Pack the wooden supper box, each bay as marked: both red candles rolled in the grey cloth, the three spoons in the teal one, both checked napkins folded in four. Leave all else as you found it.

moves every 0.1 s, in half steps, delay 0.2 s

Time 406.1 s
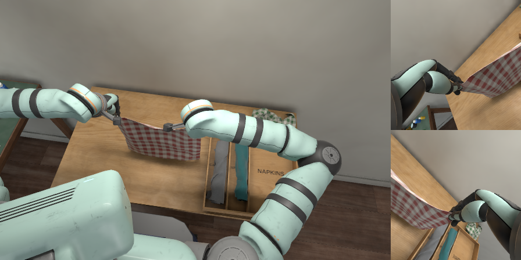C561 R507666345499599490513510599000t514541604i518546607m504531600e576629306 L444666353499600490487490401000t513458603i519456606m504465603e367625328

R498494476 L496494476
R498496480 L498496482
L499496488
R500496496
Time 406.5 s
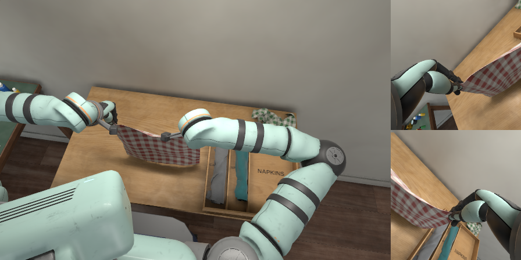C561 R506665338499599490513510599000t514541604i518546607m504531600e577626305 L444665346499600490487490401000t513458603i519456606m504465603e366622327

hold
hold
hold
hold
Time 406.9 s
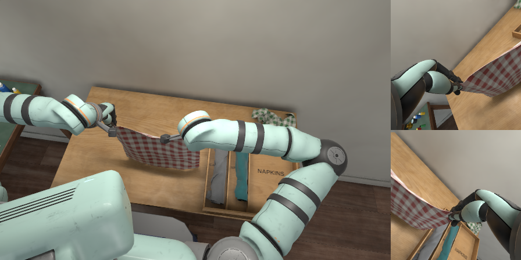C561 R506665337499599489513511599000t514541604i518546607m504531600e577625305 L443665345498599490487490401000t513458603i519456606m504465603e366622327

hold
hold
hold
hold
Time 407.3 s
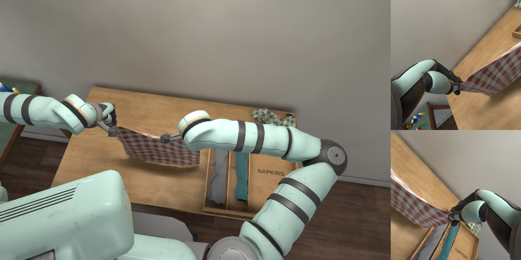C561 R506665337499599489513511599000t514541604i518546607m504531600e577625305 L443665345498599490487490401000t513458603i519456606m504465603e366622327

hold
hold
hold
hold
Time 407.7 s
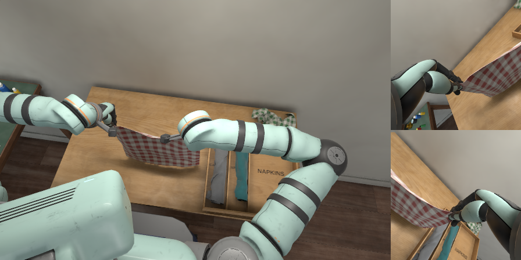C561 R506665337499599489513511599000t514541604i518546607m504531600e577625305 L443665345498599490487490401000t513458603i519456606m504465603e366622327

hold
hold
hold
hold
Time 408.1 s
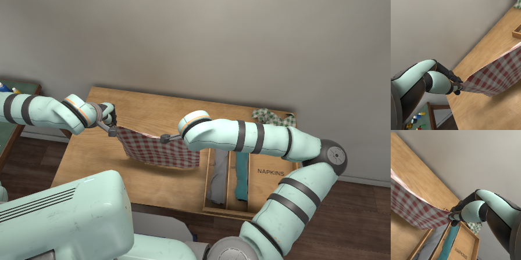C561 R506665337499599489513511599000t514541604i518546607m504531600e577625305 L443665345498599490487490401000t513458603i519456606m504465603e366622327

hold
hold
hold
hold
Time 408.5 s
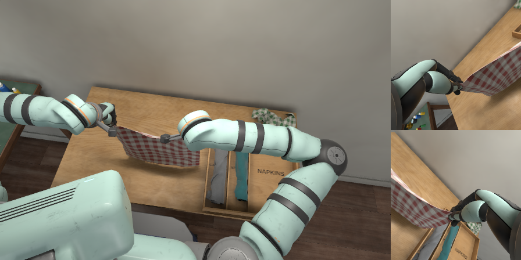C561 R506665337499599489513511599000t514541604i518546607m504531600e577625305 L443665345498599490487490401000t513458603i519456606m504465603e366622327

hold
hold
hold
hold
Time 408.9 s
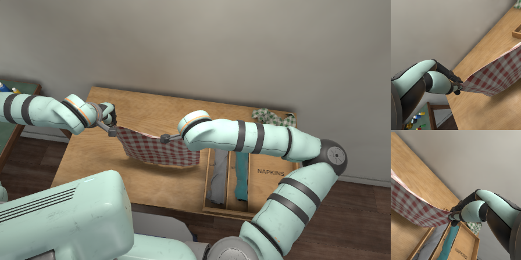C561 R506665337499599489513511599000t514541604i518546607m504531600e577625305 L443665345498599490487490401000t513458603i519456606m504465603e366622327

hold
hold
hold
hold
hold
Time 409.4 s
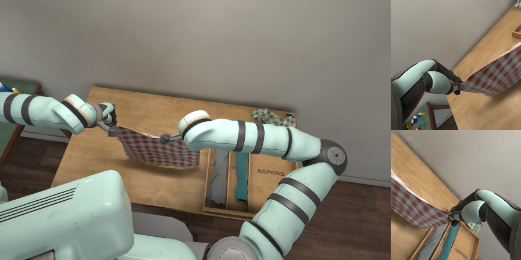C561 R506665337499599489513511599000t514541604i518546607m504531600e577625305 L443665345498599490487490401000t513458603i519456606m504465603e366622327

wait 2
R500496522 L498496524
R502494548502500500500 L496494550502500500500e498522502
R504494565 L494494566e505530507
R504496571504500498500 L498494572504500498500e505526507
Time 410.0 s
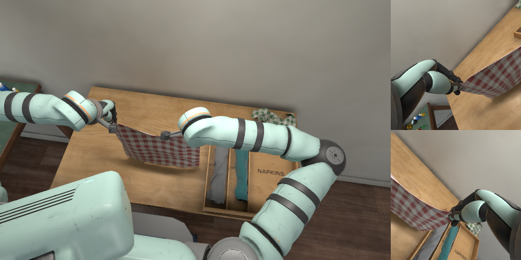C561 R507664343499599490513510599000t514541604i518546607m504531600e576627306 L443664351498599490487490401000t513458603i519456606m504465603e366624327

R506498567 L502498566e515524511
R507494561506500501500 L507496559504500500500
R507498555506500501500 L507498555506500501500
R509496553 L507494553506500499500
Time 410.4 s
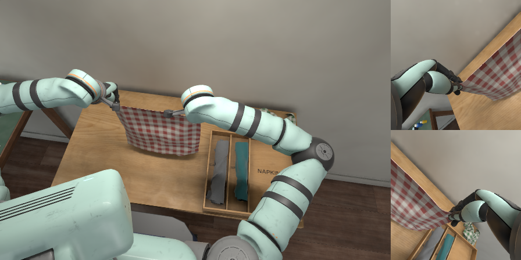C561 R508664358499600491513509599000t514541604i518546607m504531600e573632309 L443664366499600491487491401000t513458603i519456606m504465603e369629329

R507496551506500501500 L507496551506500499500
R506496547e483522511 L506496547
R504498543504500498500e481522512 L506498543504500500500
R504500541504500498500 L504498541504500500500
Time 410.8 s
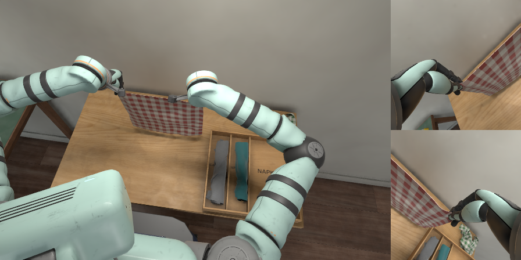C561 R510664370499600494513507599000t514541604i518546607m504531600e570635311 L445664378499600494487494401000t513458603i519456606m504465603e373631332

R505500533 L505500533504500498500
R504502520506500501500 L504502520506500499500
R502510504508500499500 L502512502508500499500
R497520488510500499500 L499520488508500499500
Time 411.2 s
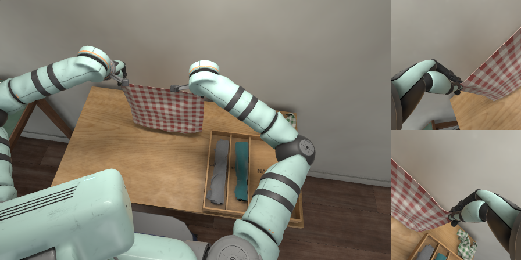C561 R511665378500600496513504599000t514541604i518546607m504530600e567638313 L446665386499600496487496401000t513458603i519456606m504465603e376633333

R497530470510500499500 L497530470510500499500
R496538457510500499500 L496538457510500499500
R494540453508500499500 L494540453508500499500
R494538451 L494538451
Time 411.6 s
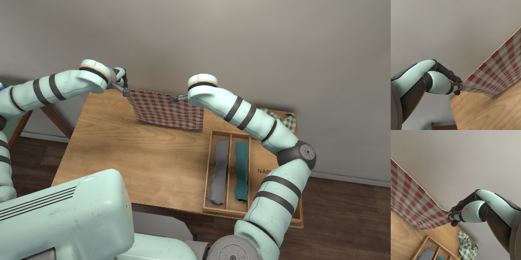C561 R510670374501600502513498599000t514541604i518546607m504530600e569641311 L446671382500600503487503401000t513458603i519456606m504465603e373637332

R494536453504500500500 L494536453504500500500
R494536453 L494536453
R496536451 L496536453
R496536453 L496536453
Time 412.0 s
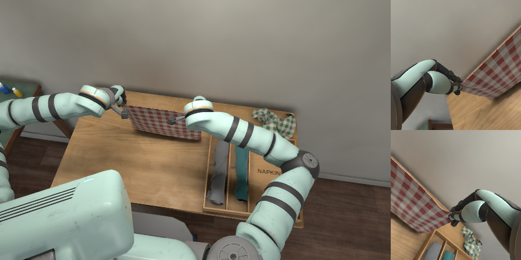C561 R508681363501600507513493599000t514541604i518546607m504530600e574648306 L444681371501600507487507401000t513458603i519456606m504465603e368643328

R494536453 L494536451
R494534453498500500500 L494536453498500500500
R494534453 L494534455
R494532455498500500500 L494532455498500500500
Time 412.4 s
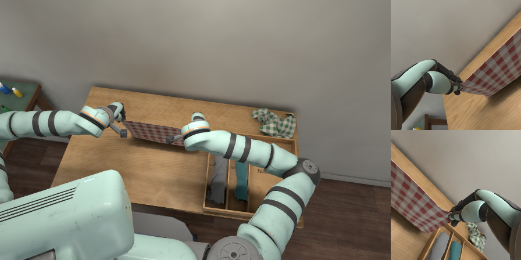C561 R508688354501600507513493599000t514541604i518546607m504530600e575652304 L443688362501600507487507401000t513458603i519456606m504465603e366646326

R494532457496500500500 L496532457496500500500
R496532457496500500500 L496530457
R496532457496500500500 L496530457496500502500
R496530459496500502500 L496532459496500502500
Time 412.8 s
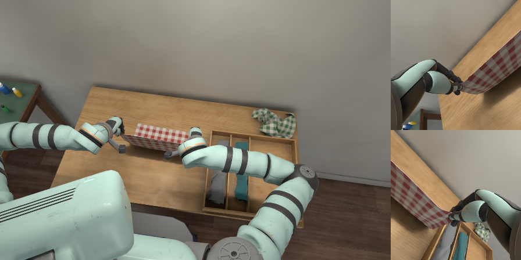C561 R506697343501600504513496599000t514541604i518546607m504530600e576658301 L442697351501600505487505401000t513458603i519456606m504465603e363652322

R495528461496500502500 L495528463496500502500
R495524465496500500500 L495524465496500500500
R497520472496500500500 L497520470496500500500
R498514478 L498514478
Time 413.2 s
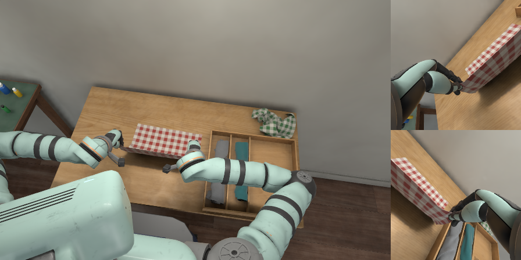C561 R505703336500600502513498599000t514541604i518546607m504530600e576662299 L441703344500600502487502401000t513458603i519456606m504465603e363656321

R499508486498500500500 L499508488498500502500
hold
hold
hold
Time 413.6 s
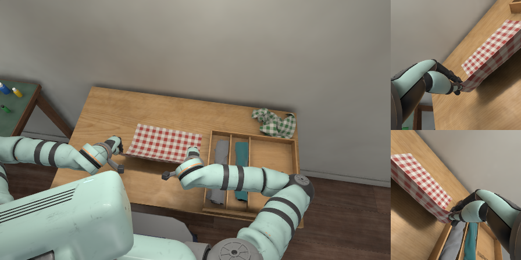C561 R505706332500600500513500599000t514541604i518546607m504530600e576665297 L440707340499600500487500401000t513458603i519456606m504465603e362659319

hold
R503504512496500502500 L503504514496500500500
R505514529490500501500 L505514531490500499500
R507520537488500501500 L506520543488500501500
R507522539490500503500 L506520547490500501500
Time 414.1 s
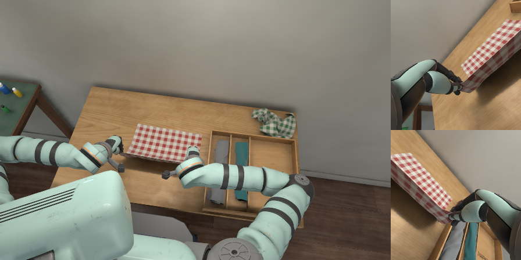C561 R505708334500600497513503599000t514541604i518546607m504530600e576664298 L440708343500600498487498401000t513458603i519456606m504465603e363659320

R507520537490502503500 L506520543490500501500
R505518533490502501500 L507518535490502501500
R505518531490500501500i496474487 L505518533490502501500
R503518530490500501500 L505518533490500501500
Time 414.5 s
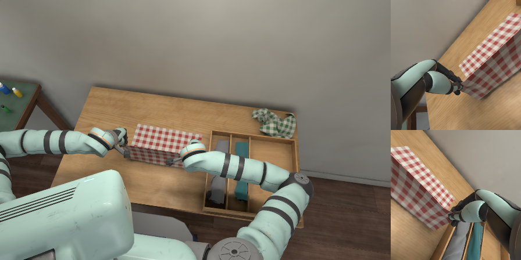C561 R506712342499599489513511598000t514541604i518546607m504531600e575664298 L442712352498599489487489401000t513458603i519456606m504465603e365659322

R505518531490502501500 L505518533490500501500
R505518531490502501500 L503518532490502501500
R505520533490502501500 L505520533490502501500
R505522533492502501500 L505520531490500501500
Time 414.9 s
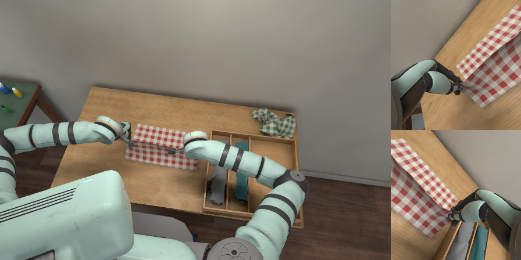C561 R508718350498598479514521597000t514541604i519546607m504531600e571665301 L443718360497598480486480403000t513458603i519456606m504465603e370660324

R505524531490500503500 L505524533490500501500
R505526533488500503500 L505526535490502501500
R505528535488502503500 L505528537488502501500
R505528535488502501500 L505528537488500503500
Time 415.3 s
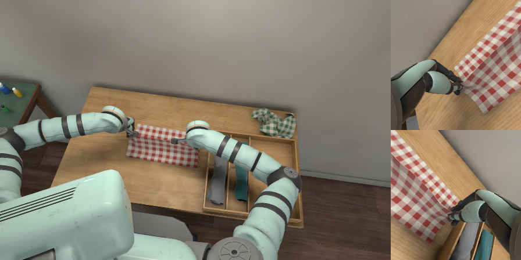C561 R509723357496596471514530594000t514542604i519546607m504531600e567666304 L444724368496596471486471405000t513458603i519456606m504465603e377662327

R505526533488500501500 L505526535488500503500
R505524531490500501500 L505524533490500501500
R505520529494500501500 L505520529494500501500
R504516524496502502500 L504516526496502502500
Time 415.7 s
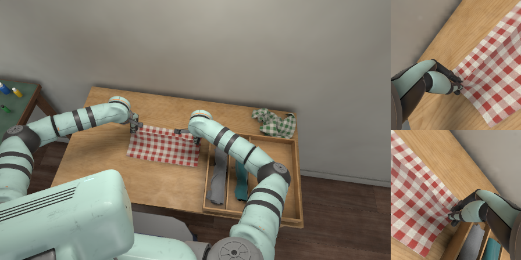C561 R510730365494592461514540591000t514542604i519546607m504531600e560668308 L445730376494592461486461409000t513458603i519456606m504465603e386664330

R504514522496502500500 L504514524496502500500
R504512524498500500500 L504512522496500500500
R504510522498500500500 L504510522498500502500
R504510518496500500500 L502508520498500502500
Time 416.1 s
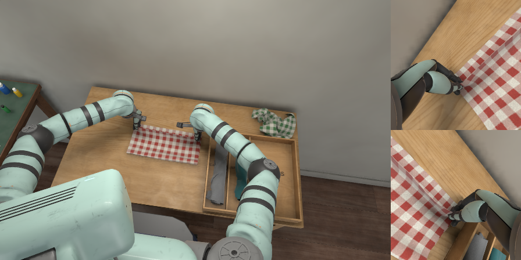C561 R511735371493590457515544589000t514542604i519546607m504531600e554669310 L446735382493590457485456411000t513458603i519456606m504465603e393666331

R503508514496500502500 L503506516498500500500
R501504510 L503504510498500500500
R500498504500500500500t503527485
R500496498
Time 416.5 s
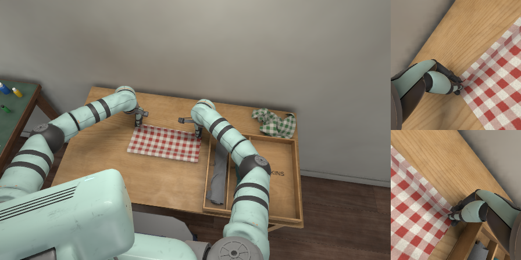C561 R512737375492588454514547587000t514542604i519546607m504531600e548669312 L447737386493589454486454413000t513458603i519455606m504465603e400666332

L498496498
hold
hold
hold
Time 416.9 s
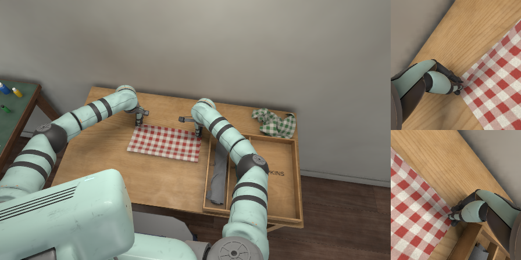C561 R512737376492588454514547587000t514542604i519546607m504531600e548669312 L447737387493589454486454413000t513458603i519455606m504465603e400666332

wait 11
Rt502525486i496477489m500500499 Lt504477487i496522489m501504497
R500496498t501514493i497484493m500506502 Lt502488494i498513495m500499500
Rt499496500i499496498m499512504 L500496498t501504500i499502499m500492502
Rt500491500i499502499m499517505 Lt500512501i499496499m499489502
R500496498t499487501i499503499m499516505 Lt499513501i498495499m499489502
Rt499486501i498502498m499516505 Lt499515502i498495498m500487503
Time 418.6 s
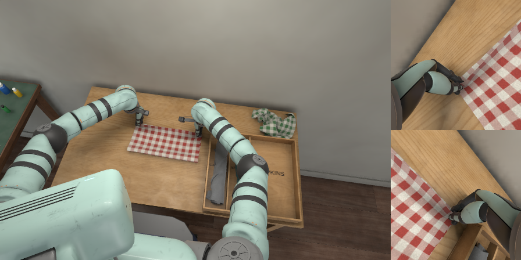C561 R512737376492588454514547587000t513540603i519548606m504537601e548669313 L447737387493589454486454413000t513459602i520454606m504463602e400666332

Rt499489500 Lt499512502i498498499m501488503
Rt500498500i500500499m500502500 Lt500503501i499500500m501496502
Rt500499500i500502500m500500499 Lt500501500i500499500m500497500
R500496498 Lm500500499
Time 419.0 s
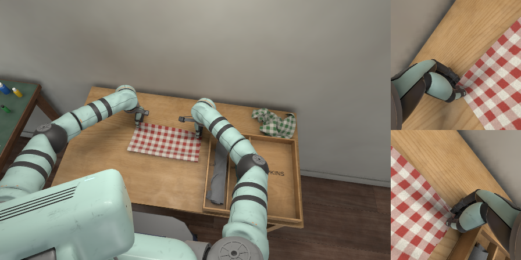C561 R512737376492588454514547587011t512527604i517549605m503552606e548669313 L447737387492589454486454413011t512473605i518450605m504449605e400666332

R500494498t500497500i500505501m500503500 L500494498t500502500i500496501m500497500
Li500496501m500497500
R500494498t500495500i500505500m500505500 L500492498t500504500i500495500m500496500
R500492500 Lt500504500i500496500m500496500
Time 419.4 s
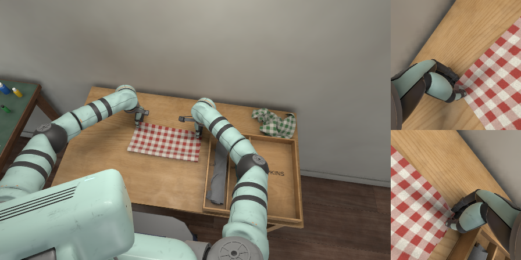C561 R512737376492588454514547587015t512526604i518553605m503553605e548669313 L447737387492589454486454413014t513474605i518447606m504447605e400666332

Rt500496500i500503500m500504500 L500494500
R500494500t500496500i500504500m500504500 L502492500t500505500i500496500m500496500
R500492502t500496500i500504500m500504500 L502492502
R501490506504500498500 L501490506504500500500t500504500i500496500m500496500
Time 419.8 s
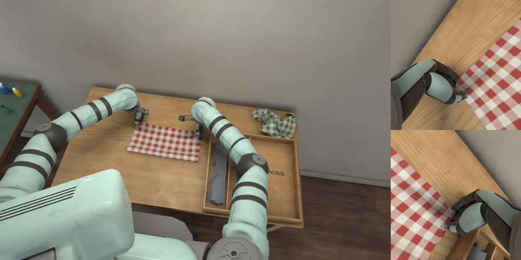C561 R512736376492588454514547587024t512521604i518557605m503558605e548668313 L448736387492589454486454413022t512478605i518443605m504443605e400666333

R503488510508500499500t500497500i500503500m500503500 L501488510508500499500t500503500
R503486516510500499500 L503486516510500499500t500503500i500497500m500497500
R502486520510500499500t501497500i500503500m500503500 L502486518510500499500t500503500i500497500m500497500
R502488518510500499500 L503488516508500499500m500498500
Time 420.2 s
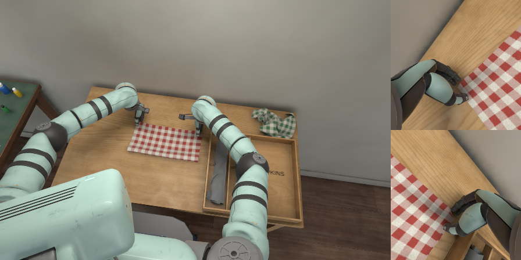C561 R512734379493591458515542589031t512518604i518561605m503561605e548667313 L448734391493591458486458410030t512482605i518439605m504439605e401665333

R501490512508500499500 L501490512508502499500
Rt500499500
hold
hold
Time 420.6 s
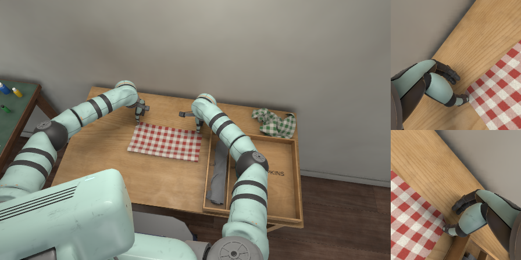C561 R512733383494593463515538591035t513516604i518563605m503563605e548666314 L448733394493593463484463408034t512484605i518437605m504437605e401664333

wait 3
R502498496
hold
hold
R498488496506490501500t500498500i500502500m500501500 L500488496506508499500t501501500i500499500m500499500
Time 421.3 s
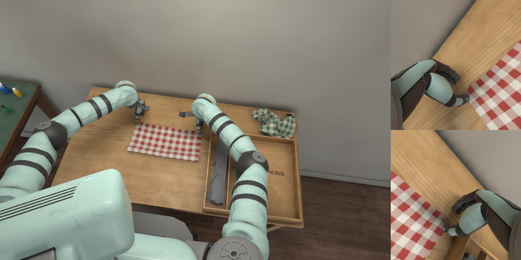C561 R513733383494593463515538591035t513516604i518563605m503564605e548667314 L448733394493593463484463408034t512484605i518437605m504437605e401664333

R496480496512480499500t500497500i500503500m500503500 L501482492510516495500t501503500i500498500m500498500
R497474494514476499500t500496500i500503500 L499476490512520495500t500504500i500497500m500496500
R497472492514474501500 L497472490512520495500t500502500i500498500m500498500
R497472494514476501500t500497500i500503500m501503500 L499470490512520495500t500504500i500496500m500496500
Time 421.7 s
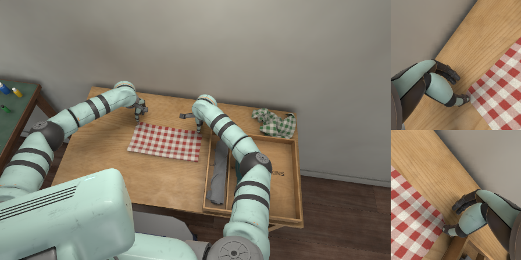C561 R512731383498595468506532595039t513514604i518565605m503565605e553666312 L448731393493595469476468408037t513486605i518436605m504436605e395664333

R497470494512476501500 L499470490512520497500t500502500i500498500m500498500
R499470494512476501500t500496500i500504500m500504500 L499472490512520497500t500505500i500496500m500496500
R497472494512476501500t500498500i500502500m500502500 L499472488512520495500t500502500i500498500m500498500
R495474493510474503500t500497500i500503500m500503500 L501472488509522495500t500503500i500497500m500497500e474488494
